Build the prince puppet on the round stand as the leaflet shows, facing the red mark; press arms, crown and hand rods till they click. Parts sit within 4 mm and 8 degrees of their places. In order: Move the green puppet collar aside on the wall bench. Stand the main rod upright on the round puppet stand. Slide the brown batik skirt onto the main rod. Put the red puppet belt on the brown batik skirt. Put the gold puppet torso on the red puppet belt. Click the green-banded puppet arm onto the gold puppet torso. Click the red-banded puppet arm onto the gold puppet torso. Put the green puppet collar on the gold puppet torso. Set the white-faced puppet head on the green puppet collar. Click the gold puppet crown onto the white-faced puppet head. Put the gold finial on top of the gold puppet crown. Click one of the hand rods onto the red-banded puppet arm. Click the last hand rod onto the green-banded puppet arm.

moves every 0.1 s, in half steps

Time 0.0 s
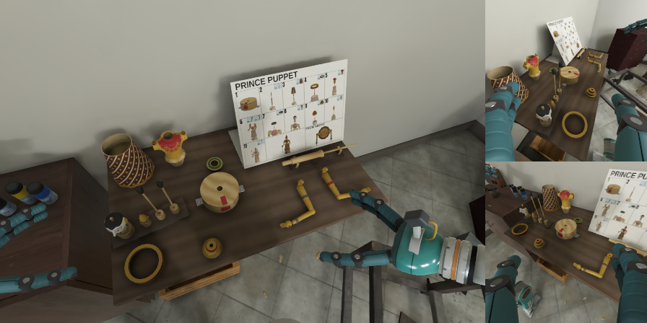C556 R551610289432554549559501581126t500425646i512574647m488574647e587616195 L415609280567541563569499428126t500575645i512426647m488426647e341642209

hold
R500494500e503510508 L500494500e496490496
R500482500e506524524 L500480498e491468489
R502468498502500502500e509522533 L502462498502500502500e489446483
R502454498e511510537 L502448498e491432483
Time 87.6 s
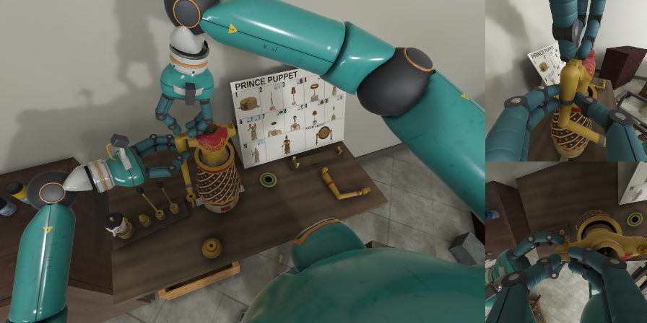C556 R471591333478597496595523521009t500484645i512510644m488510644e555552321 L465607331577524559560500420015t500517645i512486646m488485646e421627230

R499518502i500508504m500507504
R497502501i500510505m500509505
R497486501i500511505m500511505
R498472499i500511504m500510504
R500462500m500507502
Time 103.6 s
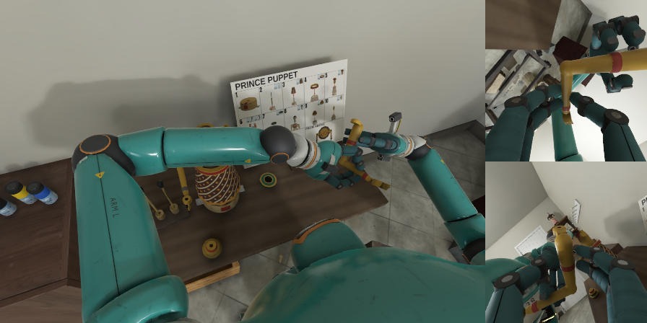C556 R571606342407466486467561572027t500477645i512521647m488521646e647639280 L569614324587548508540421547008t500513645i512487646m488489647e444582304

Rt500504500i500495500
Rt500504500i500495500m500495500
Rt500504500i500495500m500495500
Rt500499500i500495500m500501500
Rt500501499i500499499m500498499
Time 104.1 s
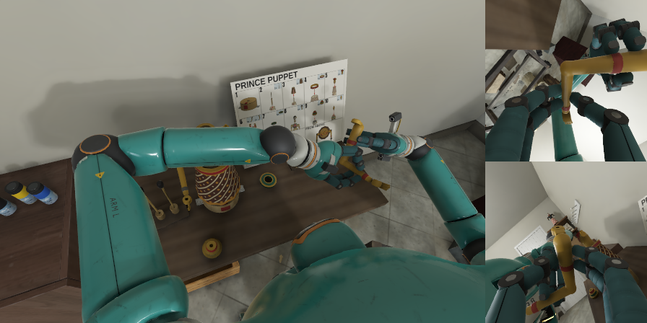C556 R571606342407466486467561572020t500480646i512515647m488518647e647639280 L569614324587548508540421547008t500513645i512487646m488489647e444582304

Rt500509497i500494497m500493497
Rt500517493i500489495m500487495
Rt500520492i500486494m500485494
hold
Rt500517493
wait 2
Lt500487495i500510496m500511496
Lt500496499i500503499m500503499
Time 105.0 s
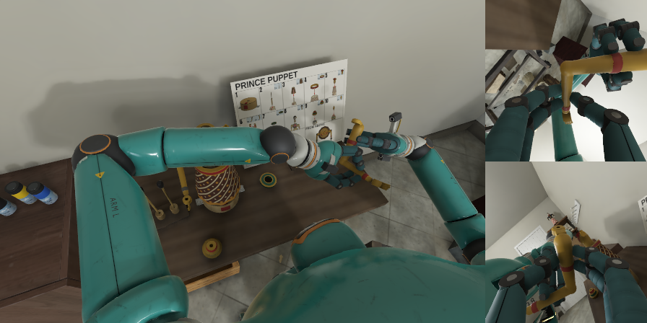C556 R571607342407466486467561572016t500483645i512515646m488516646e647639280 L569614324587548508540421547008t500513645i512487646m488489647e444582304

Lt500501500i500499500m500499500
Lt500502500i500498500m500498500
Lt500503500i500497500m500497500
Lt500504500i500496500m500495500
Lt500509499i500490500m500488499
Li500493500m500490499
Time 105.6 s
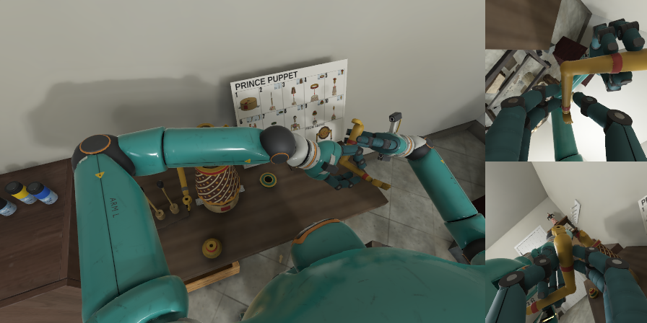C556 R571607342407466486467561572016t500483645i512515646m488516646e647639280 L569614324587548508540421547020t500519646i512482646m488483647e444582304

hold
Lt500502500
L496496500m500499500
L477488497
L460478495
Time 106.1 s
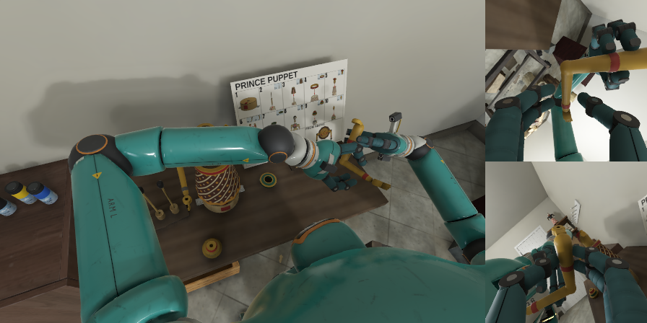C556 R571607342407466486467561572016t500483645i512515646m488516646e647639280 L568613324587548508540421547031t500525645i512477646m488476646e442581303

L455476495
L462478496
L479488496
hold
hold
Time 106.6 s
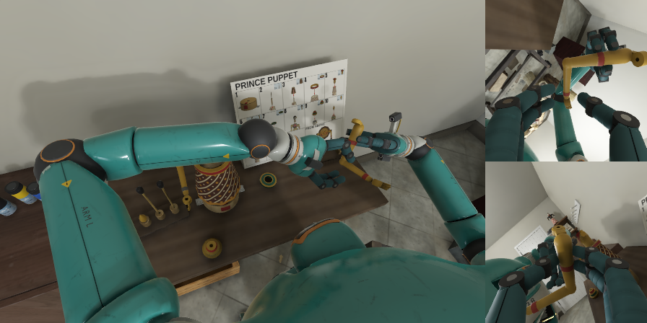C556 R571607342407466486467561572016t500483645i512515646m488516646e647639280 L559608323587548508540421547031t500525645i512477646m488476646e435578299

hold
R494494511506502497500e505490516 L494490481t500496500i500504500m500505500
R485486524514502491500 L485478460e479474484
R474478534521502486500 L461462457t500496500e460462468
R462474539524504483500 L439450466500500504500t500496500i500504500m500505500
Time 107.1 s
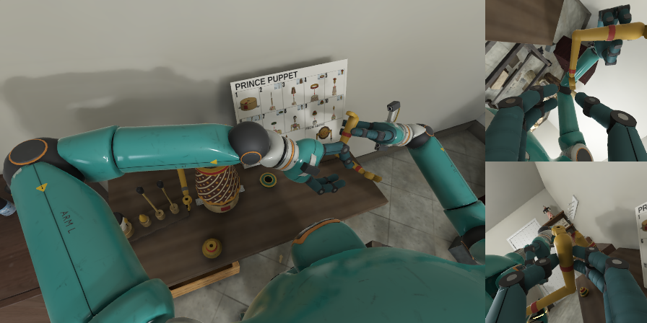C556 R567603347405475484472554579016t500483645i512515646m488516646e647636286 L553602316587549508540421547023t500521645i512480646m488481646e430574295

R449472537527504483500 L423442483500502518500t500496500i500504500m500505500
R439472531528504481500 L417440500502502530500t500496500i500504500m500504500
R432476528529504479500 L415444512502502535500i500502500
R426478520531504480500 L412446522499500536500t500492497i500506498m500506498
R418480514530504482500 L411446533499500536500t500498500i500501500m500502500
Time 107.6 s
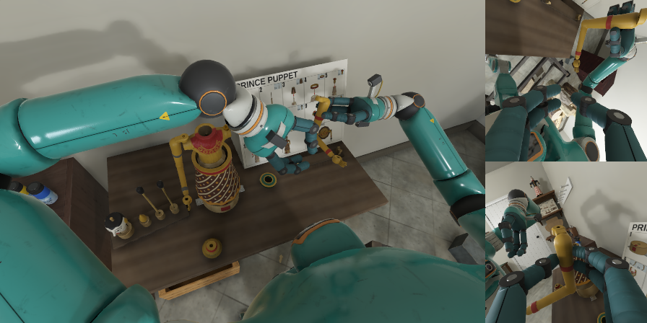C556 R551598354402495483482537591016t500483645i512515646m488516646e642627303 L532588317572568509558433546014t500516645i512485646m488486646e421557282

R414482509528506481500 L411448537500502534500t500494498i500505499m500505498
R412484504528506481500 L413454542500502534500t500503502i500499501m500497501
R413486498529504479500 L413460550501500537500i500499501
R414490491529504479500 L419470555501500537500e520462508
R416492488528506481500 L425478558501500537500
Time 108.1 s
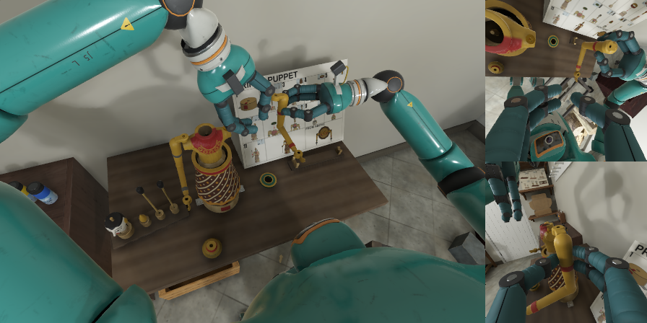C556 R525594354402519489491510599016t500483645i512515646m488516646e634618317 L505576330544589509578457545013t500515645i512486646m488485646e422547280

R414496480523504485500 L438490558501500537500
R413504473518502487500 L454504553501500537500
R417508464511502492500 L471508543500498530500
R428510456 L483510527501498519500
R452514457 L494508512502500510500
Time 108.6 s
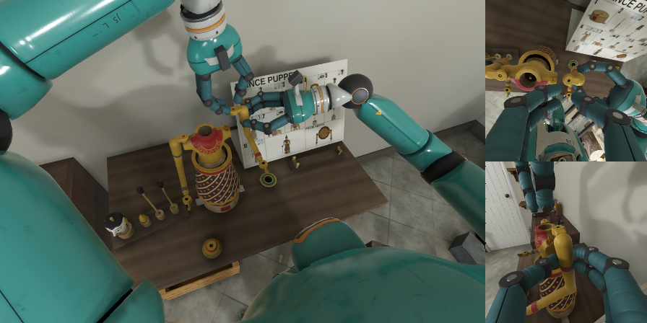C556 R503596345404527493493500600016t500483645i512515646m488516646e622613324 L495578341520597509586478546013t500516646i512486646m488485646e430542287

R474514464 L498502504
R490510481
R498504495
hold
hold
R498504499502500501500
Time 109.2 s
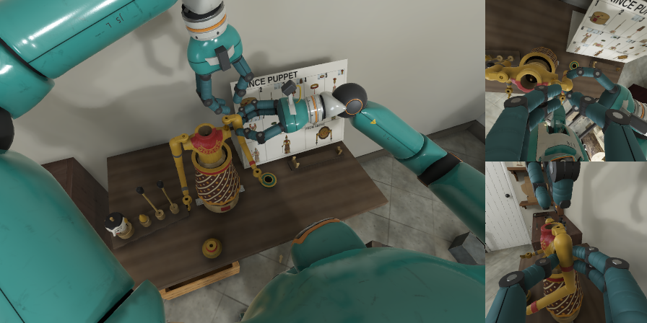C556 R501597342404527493493500600016t500483645i512515646m488516646e621615324 L495578341519598510586478545013t500516646i512486646m488485646e430542287

R496510495
hold
hold
hold
R499502502 L502508501
R499506502 L502514501
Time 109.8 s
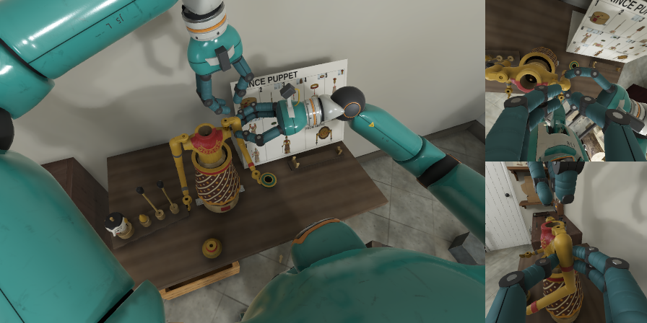C556 R501599341404527494493499600016t500483645i512515646m488516646e620616323 L495578341520598510586478545013t500516646i512486646m488485646e430543287

R500508500 L500518500
R500508500 L500518500
R500510500 L500518500502500501500
R502510501 L500516500
R502506501 L500516500
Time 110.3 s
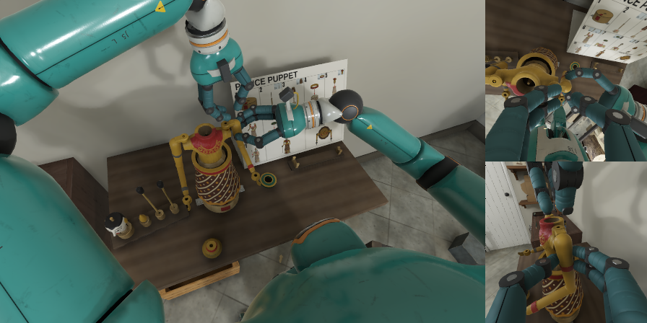C556 R501601341404527494493499600016t500483645i512515646m488516646e621617322 L495583341519598511587478545013t500516646i512486646m488485646e429545287

L500516500
L500510500
hold
hold
R500500500 L500508500
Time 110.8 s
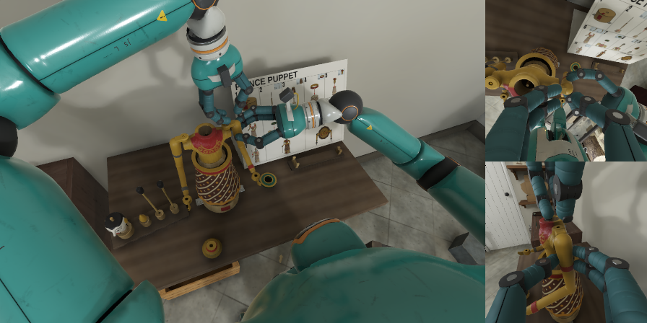C556 R501602341404527494493499600016t500483645i512515646m488516646e621617322 L495585341519598511587478545013t500516646i512486646m488485646e429545287

L499516502498498499500
L499520502
L500520500
R500502500 L500520500
L500522500
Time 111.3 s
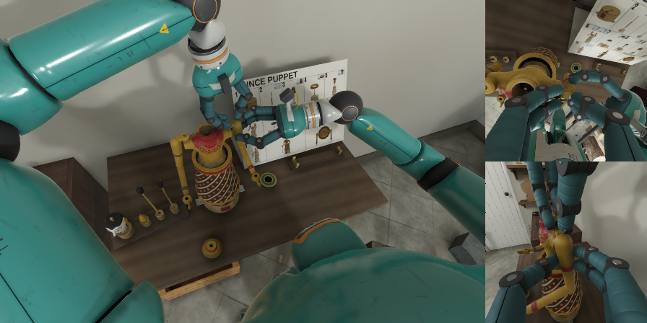C556 R501602341404527494493499600016t500483645i512515646m488516646e621617322 L495589341519598510586478546011t500516646i512488645m488488645e428547287

L500528500i500497501
R496498500501498503500 L500530500i500495502
L500528500i500493504m500494504
L500522500i500490505m500491505
L500508500i500488506m500489506
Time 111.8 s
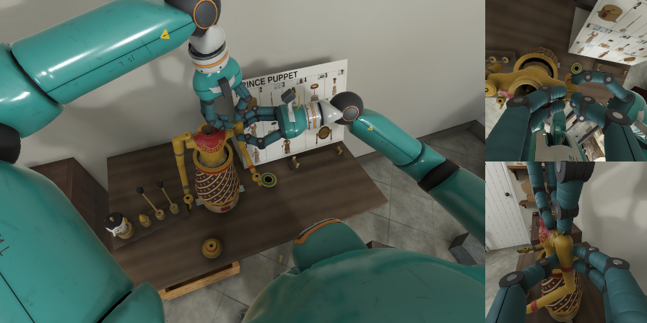C556 R502603342404526494493499600016t500483644i512515646m488516646e621618321 L495590341519598511586478546007t500516646i512492643m488492643e428548287

L500492500i500486507m500487507
L500478500i500486506m500487506
R498498499 L500468500i500488504m500489504e507480499
R504500502 L500462500i500496501m500497501e506476497
R507500504499502502500 L500466500i500504498m500504498
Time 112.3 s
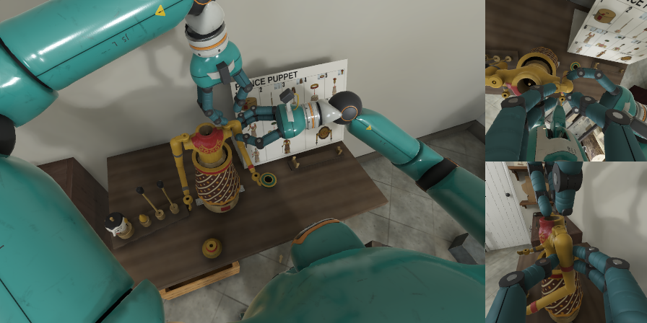C556 R501602342404526493493499600016t500483644i512515646m488516646e621618322 L495584341519598510586478546021t500516646i512478649m488478650e429545287

R509500505498502504500 L500480500i500507497m500506497
R509502505498502504500 Lm500506498
R509502505498502504500 Lm500503499
R507502504498500504500 L502500501
R507502504498500504500 Li500501500
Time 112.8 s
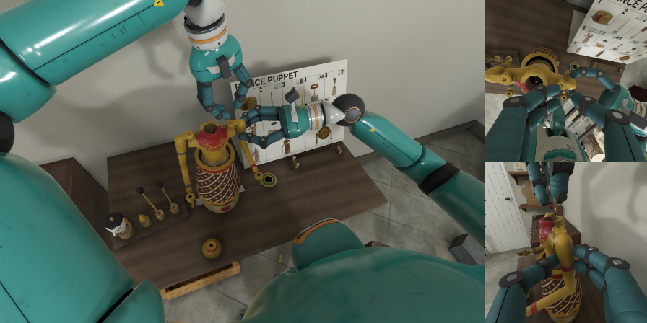C556 R503602343403523494494500600016t500483645i512515646m488516646e623620320 L495581341519598510586478546014t500516646i512484647m488484647e429543287

R507500504496502503500 L500500500
R505500503
R502500501499500502500
hold
hold
hold
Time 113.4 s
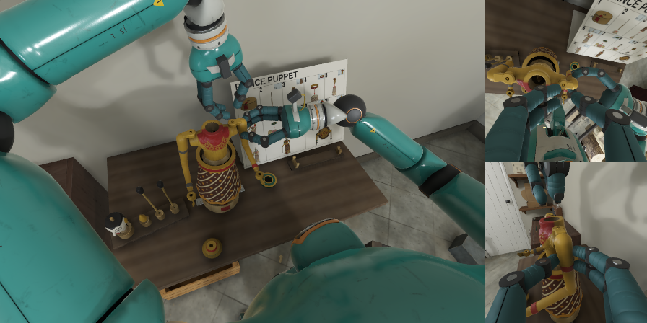C556 R504602343403522494495501600016t500483645i512515646m488516646e623620319 L495581341519598510586478546014t500516646i512485647m488484647e429543287

R500502500499500502500
R500504500
R500504500501498503500t500513495i500489496m500489496
Rt500504499i500496499m500496499
R500502500499500502500t500499500i500501500m500501500
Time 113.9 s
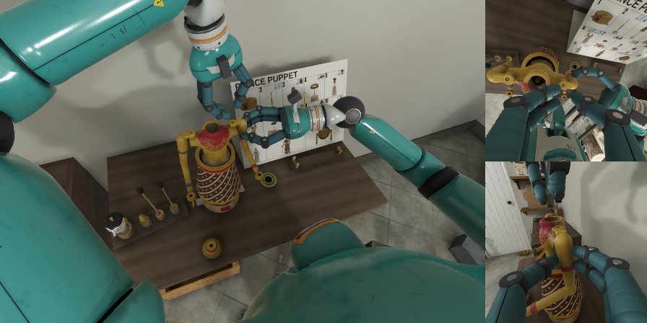C556 R504603343402520494494501600017t500482645i512516646m488517646e623621319 L495581341519598510586478546014t500516646i512485647m488484647e429543287

Rt500498500i500502500m500502500
Rt500497500i500503500m500503500
Rt500496500i500504500m500504500
Rt500493500i500507500m500506500
Rt500495500
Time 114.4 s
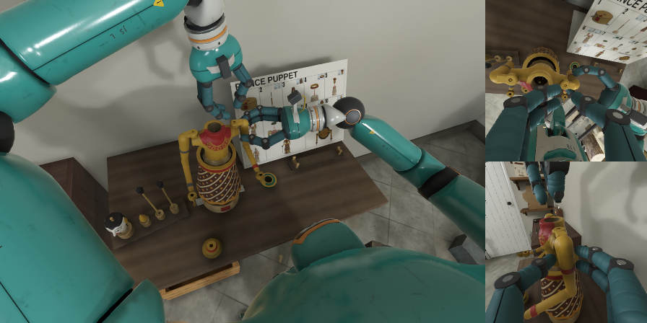C556 R504603343402519494494501600029t500476645i512521646m488522646e623622318 L495581341519598510586478546014t500516646i512485647m488484647e429543287

Ri500505500m500504500
hold
hold
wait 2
Rt500499500i500501500m500501500
Rt500491503i500508502m500508502
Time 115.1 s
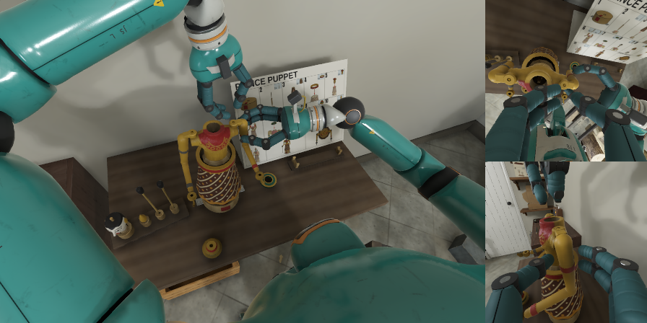C556 R504603343402519494494501600034t500474645i512525647m488525646e623622318 L495581341519598510586478546014t500516646i512485647m488484647e429543287

Rt500478505i500525504m500525504
Rt500460502i500538502m500535502
Rt500461499i500537499m500536499
Rt500472496i500527496m500529496
Rt500485496i500516496
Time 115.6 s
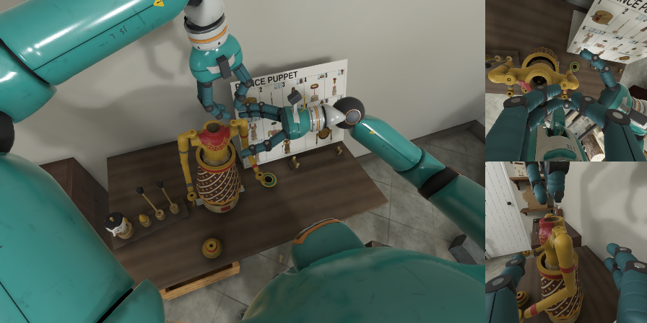C556 R504603343402519494494501600122t500429647i512568648m488568648e623622318 L495581341519598510586478546014t500516646i512485647m488484647e429543287

Rt500492497i500508498m500509498
hold
Rt500499500
R504500500 L496500500502502501500t500505500i500496500m500496500
R524494501 L478500495503504504500t500513500i500487500m500488500
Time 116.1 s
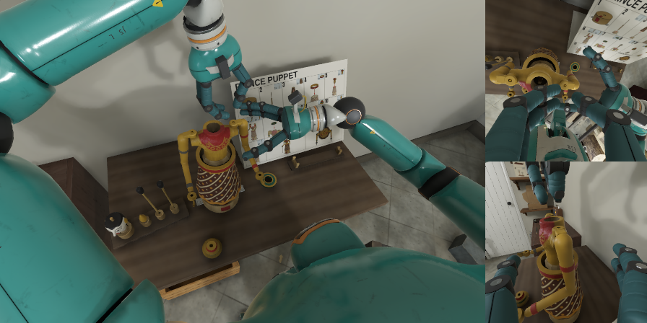C556 R505603343402519494494501600126t500425646i512574647m488574647e624622318 L494581341519598511587478545017t500518646i512484647m488483647e429543287

R545490505499500497500t500506500i500495500m500495500 L455500490504508505500t500521500i500479500m500479500
R556488504500500491500t500512500i500488500m500488500 L430500486507512508500t500525500i500474500m500475500
R556492504502500483500m500488500 L413504482510514512500
R543502504502498474500t500510499i500489499m500489499 L405508480510518514500
R529514506503498468500t500507500i500489500m500489500 L403514479510520514500m500495499
